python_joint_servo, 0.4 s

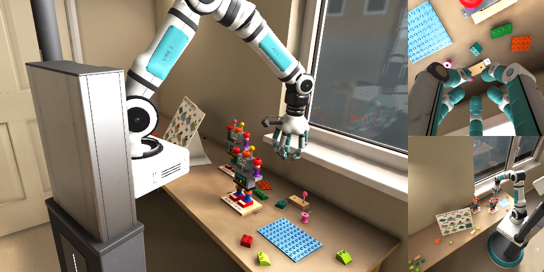R joints 32 25 106 3 49 -29, 502 -265 227, 2 4 -100, 99 -10 2, 33, tips 0 -25 147, 24 -8 147, 15 20 146, -14 20 147, -24 -7 147. Torso joints 686. Base. Camera -359 -613 619, 71 61 -35, 66 -75 1
arm.servo_j([0.564, 0.435, 1.857, 0.060, 0.848, -0.502])
arm.gripper.move(0.033)
arm.move_thumb(0.000, -0.025, 0.147)
arm.move_index(0.024, -0.008, 0.147)
arm.move_middle(0.015, 0.020, 0.146)
arm.move_ring(-0.014, 0.020, 0.147)
arm.move_little(-0.024, -0.007, 0.147)
torso.move(0.686)
base.move(0.000, 0.000, 0.000)

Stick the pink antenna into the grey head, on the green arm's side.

arm.servo_j([0.589, 0.751, 1.592, 0.009, 0.801, -0.380])
arm.move_index(0.023, -0.007, 0.147)
arm.move_middle(0.015, 0.021, 0.147)
arm.move_little(-0.023, -0.008, 0.147)
